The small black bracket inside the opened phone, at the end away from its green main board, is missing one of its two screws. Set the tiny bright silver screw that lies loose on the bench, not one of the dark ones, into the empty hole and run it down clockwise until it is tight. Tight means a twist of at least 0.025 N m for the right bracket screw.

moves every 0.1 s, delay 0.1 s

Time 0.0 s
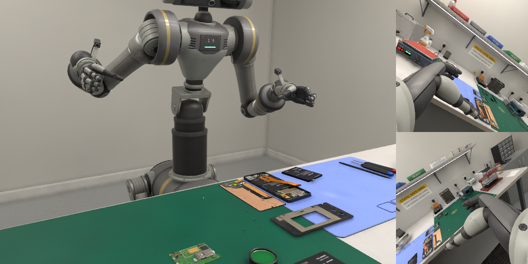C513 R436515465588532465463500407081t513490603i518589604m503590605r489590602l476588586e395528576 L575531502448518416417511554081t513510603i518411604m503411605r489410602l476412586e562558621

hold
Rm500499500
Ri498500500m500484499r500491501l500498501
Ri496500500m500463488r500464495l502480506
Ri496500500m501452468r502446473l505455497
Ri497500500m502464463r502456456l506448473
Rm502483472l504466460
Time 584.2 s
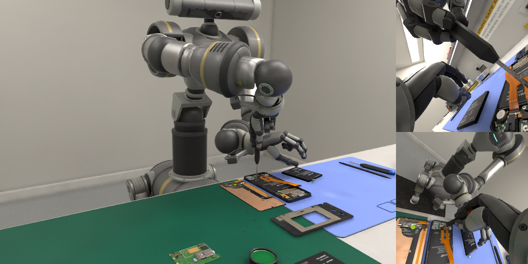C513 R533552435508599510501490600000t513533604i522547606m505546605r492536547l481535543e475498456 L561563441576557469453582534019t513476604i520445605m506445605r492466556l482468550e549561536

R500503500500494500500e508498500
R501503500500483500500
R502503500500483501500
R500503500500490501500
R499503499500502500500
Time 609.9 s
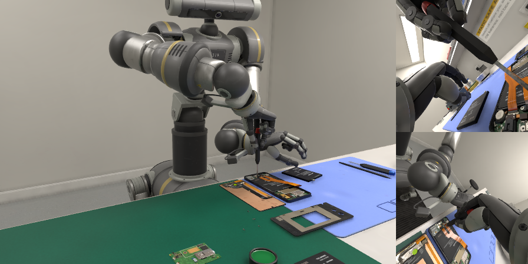C513 R533552435515599507565485574000t513534604i522547606m505546605r492536547l481535543e452495455 L561563441576557469454582534019t513476604i520445605m506445605r492466556l482468550e549561536

R500502499500494500500
R501502499500485500500
R501503500500486500500
R500502500500492500500
R499502500500501500500
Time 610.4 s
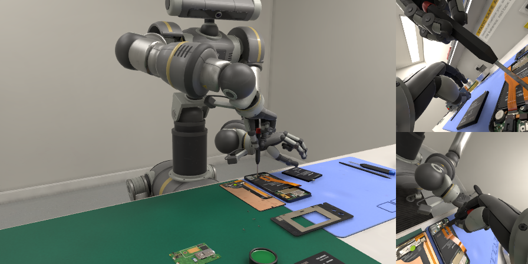C513 R533552435514599509554485583000t513534604i522547606m505546605r492536547l481535543e456496455 L561564441576557469453582534019t513476604i520445605m506445605r492466556l482468550e549561536

R499503500500508500500
R499502500500508500500
hold
hold
hold
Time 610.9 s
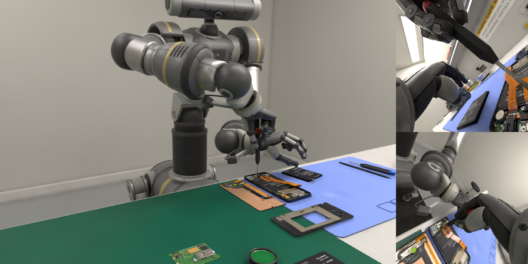C513 R533552435515599507561485578000t513534604i522547606m505546605r492536547l481535543e453496455 L561563441576557469453582534019t513476604i520445605m506445605r492466556l482468550e549561536

hold
R500502501500503502500
R500502501500507503500
R500502500500508502500
R500502500500508500500
R500502500500507500500
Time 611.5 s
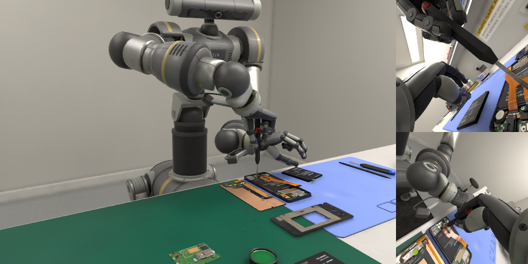C513 R533552435513599506567487573000t513533604i522547606m505546605r492536547l481535543e452495456 L561563441576557469454582534019t513476604i520445605m506445605r492466556l482468550e549561536

R499502500500505500500
R500502500500494500500
R500502499500485500500
R501503499500485501500
R500502500500492501500e512499499
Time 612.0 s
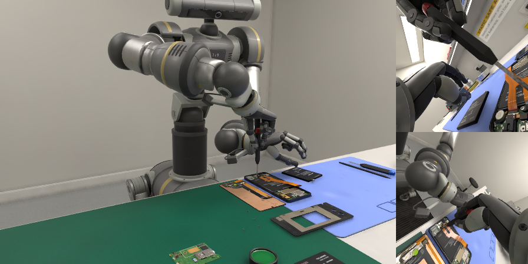C513 R533552435513599507564486576000t513534604i522547606m505546605r492536547l481535543e453496455 L561563441576557469453582534019t513476604i520445605m506445605r492466556l482468550e549561536

R499502501500502500500
R499502500500509500500
R499502500500507500500
hold
hold
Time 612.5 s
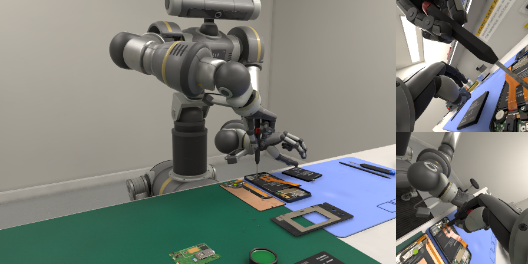C513 R533552435513599506565487575000t513533604i522547606m505546605r492536547l481535543e452496456 L561563441576557469454582534019t513476604i520445605m506445605r492466556l482468550e549561536

hold
R499503499501500499500
R499503499501500498500
R499502499501503499500
R500502500500506499500
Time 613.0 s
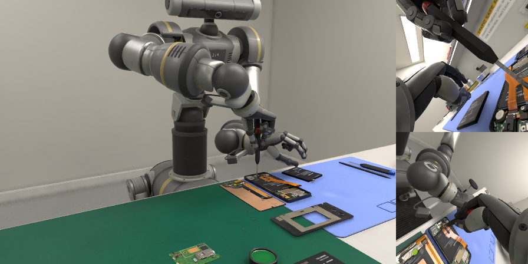C513 R533552435515599507565485574000t513534604i522547606m505546605r492536547l481535543e452496456 L561564441576557469454582534019t513476604i520445605m506445605r492466556l482468550e549561536

R500502500500507500500
hold
R500502500500494500500
R500502499500485500500e518501498
R501502499500486500500
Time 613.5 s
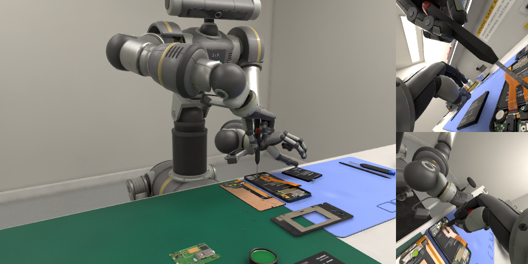C513 R533552435515599507566484574000t513534604i522547606m505546605r492536547l481535543e450497456 L561563441576557469454582534019t513476604i520445605m506445605r492466556l482468550e549561536

R501502500500492500500
R499502500500501500500
R499502500500508500500
R499502500500508500500
hold
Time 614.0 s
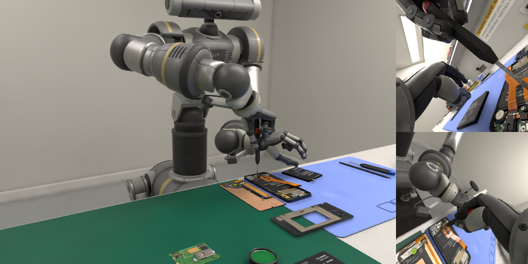C513 R533552435515599508562484577000t513534604i522547606m505546605r492536547l481535543e453497456 L561563441576557469453582534019t513476604i520445605m506445605r492466556l482468550e549561536

hold
R500502500500504501500
R500502500500509501500
R499502500500511500500
R499502501500511500500e488496502
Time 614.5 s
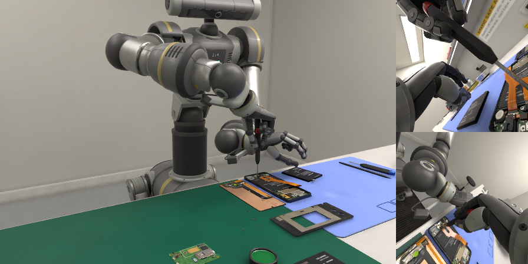C513 R533552435515599506571485569000t513534604i522547606m505546605r492536547l481535543e450496456 L561563441576557469454582534019t513476604i520445605m506445605r492466556l482468550e549561536

R499502500500510500500
R500502500500509500500
R500502500500508500500
hold
R500502500500494500500
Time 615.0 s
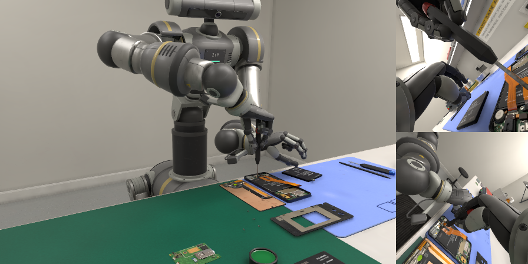C513 R533552435516599503581485557000t513534604i522547606m505546605r492536547l481535543e444495457 L561564441576557469454582534019t513476604i520445605m506445605r492466556l482468550e549561536

R500502499500485500500
R501502499500485500500
R500502500500492500500
R500502500500502500500
R499502500500508500500e492496500
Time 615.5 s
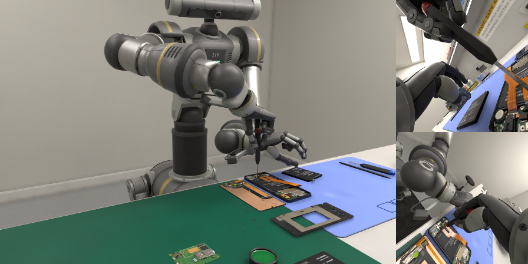C513 R533552435516599506571484569000t513534604i522547606m505546605r492536547l481535543e449496456 L561563441576557469453582534019t513476604i520445605m506445605r492466556l482468550e549561536

R499502500500507501500
hold
hold
hold
R499502500500507500500
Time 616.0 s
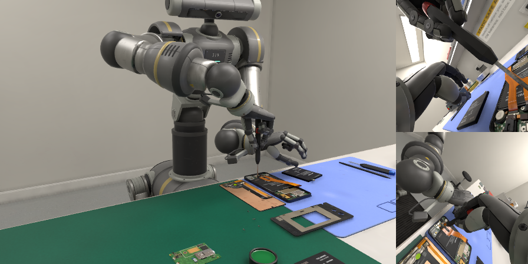C513 R533552435516599505576485563000t513534604i522547606m505546605r492536547l481535543e446495456 L561563441576557469454582534019t513476604i520445605m506445605r492466556l482468550e549561536

R499502501500514500500
R499502501500517500500
R500502501500517500500
R500502501500514500500
R499502500500510500500e492494502
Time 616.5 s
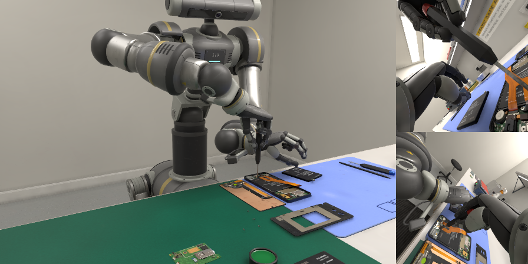C513 R533552435517599500589485542000t513534604i522547606m505546605r492536547l481535543e440494458 L561563441576557469453582534019t513476604i520445605m506445605r492466556l482468550e549561536

R500502500500508500500
hold
R499502500500494500500
R500502499500485500500
R501502499500485500500
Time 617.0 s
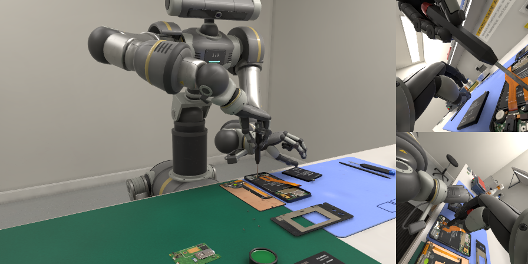C513 R532552435517599500590485540000t513534604i522547606m505546605r492536547l481535543e438492458 L561563441576557469454582534019t513476604i520445605m506445605r492466556l482468550e549561536

R500502499500491500500
R499502500500502500500
R499502500500509500500e494494502
R499502500500507500500
hold
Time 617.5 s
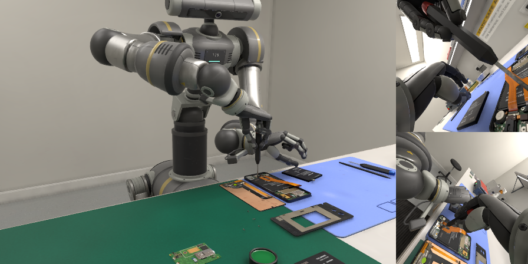C513 R532552435517598500589484543000t513534604i522547606m505546605r492536547l481535543e440493458 L561563441576556469454582534019t513476604i520445605m506445605r492466556l482468550e549561536

hold
R500502500
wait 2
R500502500501505501500
R501502500502510502500
R500502499502512501500
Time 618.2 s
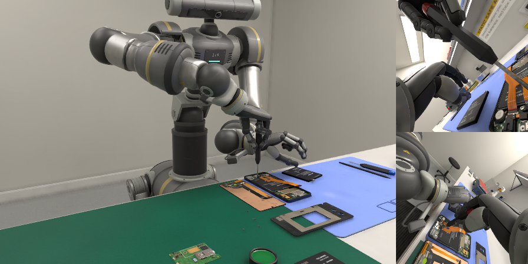C513 R533552435517599500591484540000t513534604i522547606m505546605r492536547l481535543e439492458 L561564441576557469453582534019t513476604i520445605m506445605r492466556l482468550e549561536

R500502499502512501500
R499502500502511501500
R500502500501509500500
R500502500500508500500
hold
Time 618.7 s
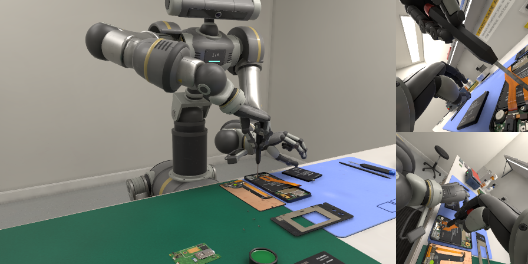C513 R533552435516599500597484520000t513534604i522547606m505546605r492536547l481535543e436490459 L561563441576557469453582534019t513476604i520445605m506445605r492466556l482468550e549561536

R500502500500494500500
R500502499500485500500
R500502499500485500500e509507497
R500502500500491501500
R500502500500501501500
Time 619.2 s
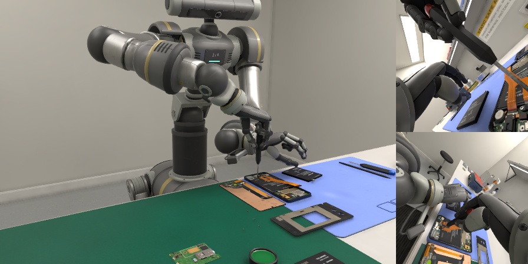C513 R533552435516599502594484531000t513534604i522547606m505546605r492536547l481535543e438492458 L561564441576557469453582534019t513476604i520445605m506445605r492466556l482468550e549561536

R499502500500509500500
R499502500500508500500
hold
hold
hold
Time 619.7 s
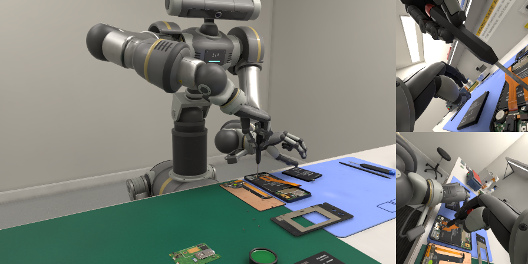C513 R533552435516599500596485524000t513534604i522547606m505546605r492536547l481535543e437490459 L561563441576557469453582534019t513476604i520445605m506445605r492466556l482468550e549561536

hold
R500502501500504501500
R500502501499509501500
R499502501499511501500
R499502501499511501500
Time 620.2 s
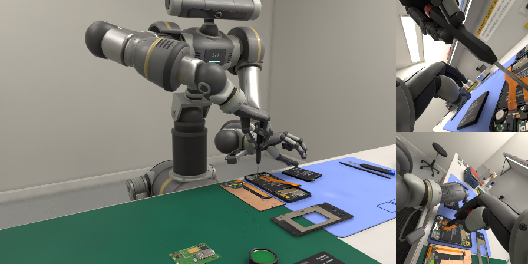C513 R533552435515599498598485516000t513534604i522547606m505546605r492536547l481535543e437489459 L561563441576557469454582534019t513476604i520445605m506445605r492466556l482468550e549561536

R500502501499510501500
R500502501500509501500
R500502500500507501500e504488500
R500502500500504500500
R500502500500494500500
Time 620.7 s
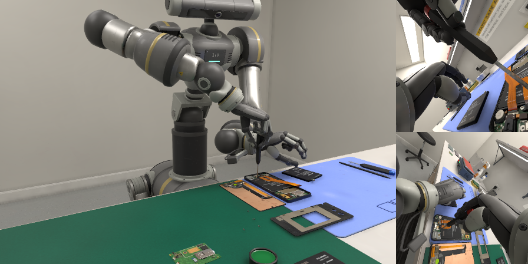C513 R533552435513599495599487501000t513534604i522547606m505546605r492536547l481535543e436482460 L561564441576557469454582534019t513476604i520445605m506445605r492466556l482468550e549561536

R499502499500485501500
R499502498500485500500
R500502500500492500500
R500502501500502500500
R500502501500508500500e500490501
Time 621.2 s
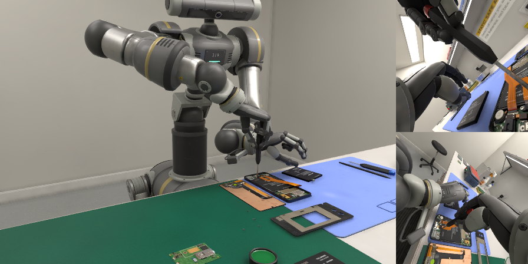C513 R533552435514599497598486517000t513534604i522547606m505546605r492536547l481535543e436488459 L561563441576557469453582534019t513476604i520445605m506445605r492466556l482468550e549561536

R499502500501507500500
hold
hold
hold
hold
R500503499501500501500
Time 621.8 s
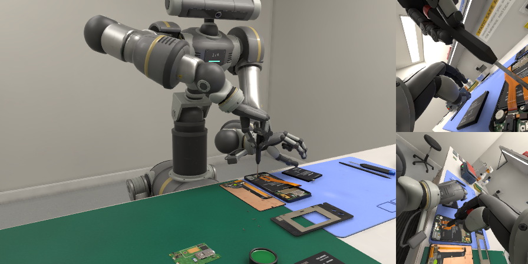C513 R533552435514599497599486509000t513534604i522547606m505546605r492536547l481535543e436486460 L561564441576557469453582534019t513476604i520445605m506445605r492466556l482468550e549561536

R500504498503500501500
R500504499503503501500
R499504500501506501500
R499504501500506501500
R500504501501504500500
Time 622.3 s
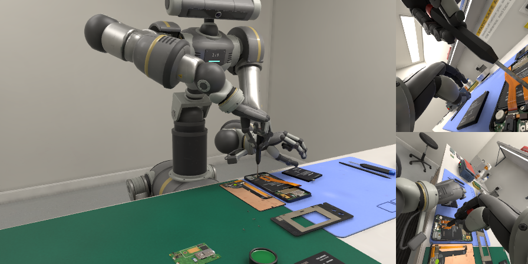C513 R533552435514599498599486503000t513534604i522547606m505546605r492536547l481535543e436485459 L561563441576557469454582534019t513476604i520445605m506445605r492466556l482468550e549561536

R500504499500494501500
R500504499500485501500
R500504500500486500500
R499504500501492500500
R499503500501501501500
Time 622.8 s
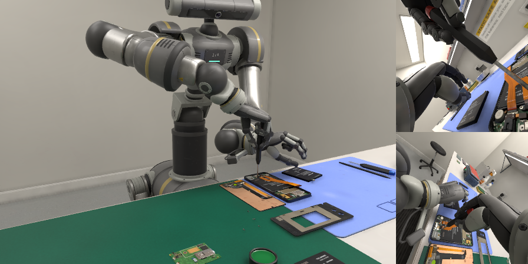C513 R533552435514599501598486517000t514534604i522547606m505545605r492536547l481535543e437489459 L561564441576557469453582534019t513476604i520445605m506445605r492466556l482468550e549561536

R500504501500508501500e499491501
R499504501500507500500e499491501
Re499497500
hold
R500503500
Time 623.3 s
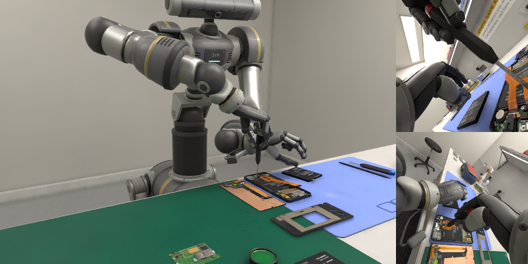C513 R533552435514599500599486510000t513534604i522547606m505546605r492536547l481535543e436487459 L561564441576557469453582534019t513476604i520445605m506445605r492466556l482468550e549561536

R500503501500500501500
hold
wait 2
R500504500500500501500
R500504500500504501500
R500504500500507501500
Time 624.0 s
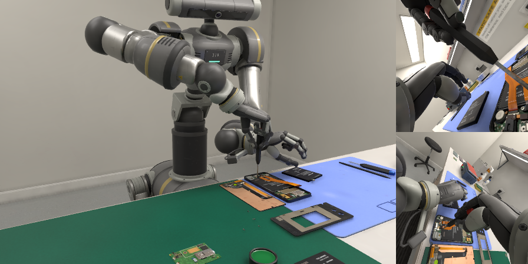C513 R533552435514599500599486509000t513534604i522547606m505546605r492536547l481535543e437486459 L561563441576557469454582534019t513476604i520445605m506445605r492466556l482468550e549561536

R499504501501508501500
hold
R500504500500493501500
R500504499500482501500
R499504499500483500500
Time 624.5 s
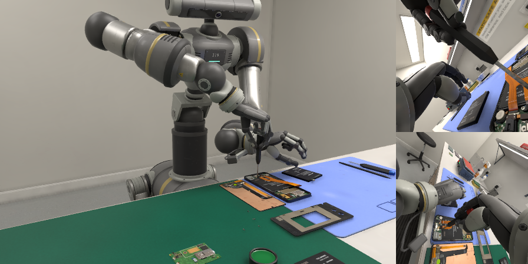C513 R533552435513599499599487505000t513534604i522547606m505546605r492536547l481535543e437485459 L561563441576557469454582534019t513476604i520445605m506445605r492466556l482468550e549561536

R499504500500491500500
R500503501500502500500
R500504501501510501500
R499504500501508501500
hold
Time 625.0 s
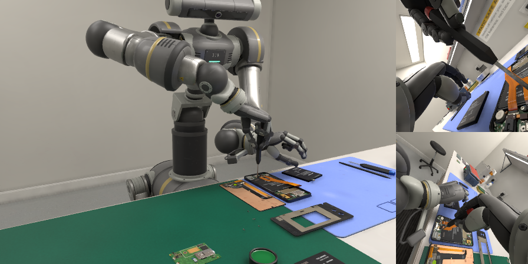C513 R533552435513599500598487513000t514533604i522547606m505545605r492536547l481535543e437488459 L561563441576557469454582534019t513476604i520445605m506445605r492466556l482468550e549561536

R500504500500501500500
hold
hold
hold
R499504500500499501500
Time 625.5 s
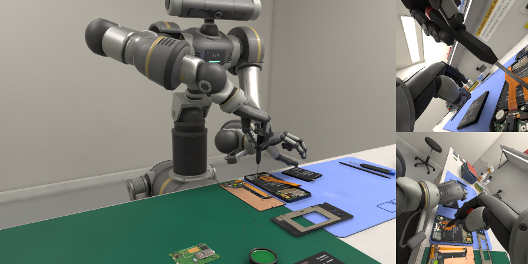C513 R533552435513599500599487509000t514534604i522547606m505545605r492536547l481535543e437487459 L561563441576557469454582534019t513476604i520445605m506445605r492466556l482468550e549561536

R498504501500498500500
R499504501500502500500
R499504500501507500500e500491501
R500504500501508500500e501489501
R500504501500505501500e501494500
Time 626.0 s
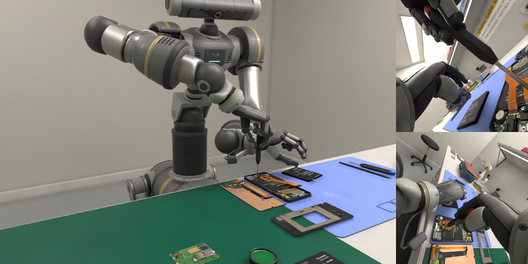C513 R533552435514599500599486504000t513534604i522547606m505546605r492536547l481535543e436486459 L561563441576556469454582534019t513476604i520445605m506445605r492466556l482468550e549561536

R499504500500493501500e502508499
R499504499500482501500
R499504499500483500500
R500504501500490500500
R500504501501501501500
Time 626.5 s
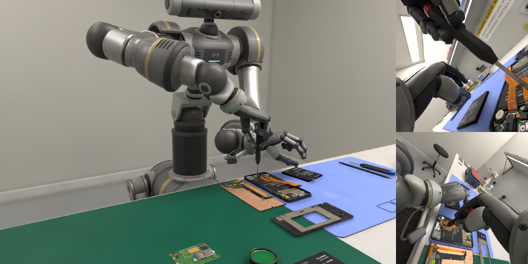C513 R533552435514599501597486521000t514533604i522548606m505545605r492536547l481535543e437489459 L561564441576557469453582534019t513476604i520445605m506445605r492466556l482468550e549561536

R500504500501510501500
R499504500500509501500
hold
hold
R500504500501498500500
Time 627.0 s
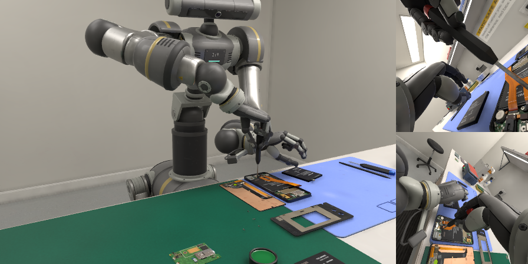C513 R533552435513599500598487512000t514533604i522547606m505545605r492536547l481535543e437488459 L561563441576557469453582534019t513476604i520445605m506445605r492466556l482468550e549561536

hold
R500504500501502501500
R500504500501506501500
R499504500501507501500
R499504500500505501500
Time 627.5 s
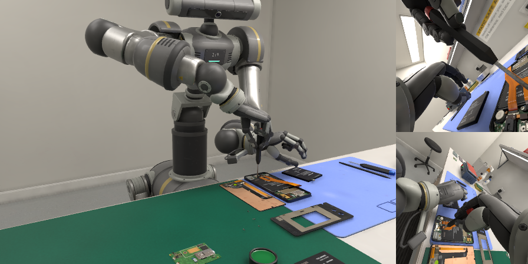C513 R533552435514599501599486508000t514534604i522547606m505546605r492536547l481535543e437488459 L561563441576557469453582534019t513476604i520445605m506445605r492466556l482468550e549561536

R500504500500493501500
R500504500500482501500e507514496
R500504499500483500500e508512497
R500504500500490500500
R499503501501502500500
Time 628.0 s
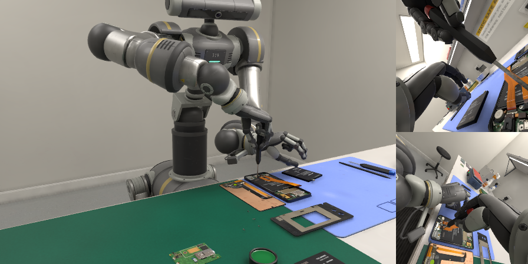C513 R533552435513599503596487524000t514533604i522548606m505545605r492536547l481535543e438490458 L561563441576557469454582534019t513476604i520445605m506445605r492466556l482468550e549561536

R499504500501510501500
R499504500500509501500
hold
hold
Rt499512495
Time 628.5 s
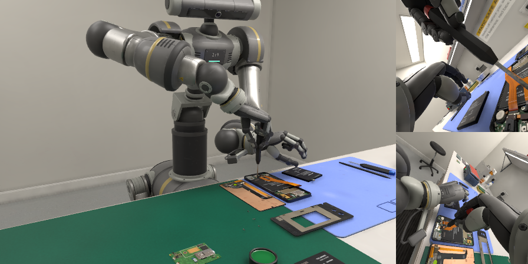C513 R533552435513599502598487515000t514533604i522547606m505545605r492536547l481535543e437489459 L561563441576557469454582534019t513476604i520445605m506445605r492466556l482468550e549561536

hold
hold
R499504500501501500500
R499504499502504500500
R499504500501507500500
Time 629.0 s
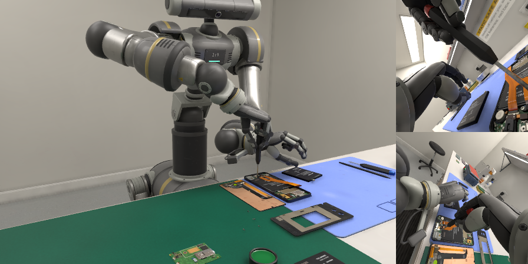C513 R533552435514599502598486513000t513533604i522547606m505545605r492536547l481535543e437489459 L561563441576557469453582534019t513476604i520445605m506445605r492466556l482468550e549561536

R499503501500508500500
R499503501500508500500t501512496
hold
R499504500501493501500
R500504499500483501500e508514496
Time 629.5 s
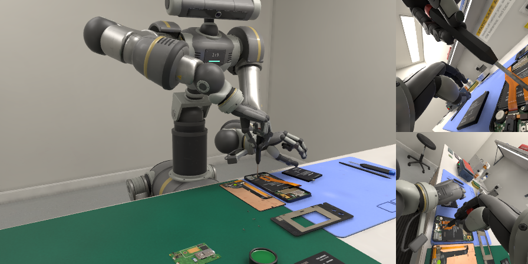C513 R533552435514599501599486503000t513534604i522547606m505546605r492536547l481535543e436486460 L561563441576557469454582534019t513476604i520445605m506445605r492466556l482468550e549561536

R500504499500483501500e509512496
R500503500501490500500e506507498
R499503501501501500500
R499504501500510501500
R499504500500509501500
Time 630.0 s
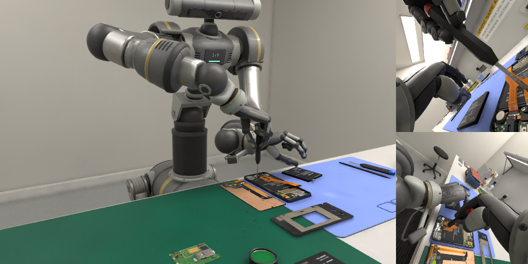C513 R533552435514599503598486517000t513533604i522547606m505545605r492536547l481535543e438490459 L561563441576556469454582534019t513476604i520445605m506445605r492466556l482468550e549561536

hold
hold
hold
hold
R500504501498502501500
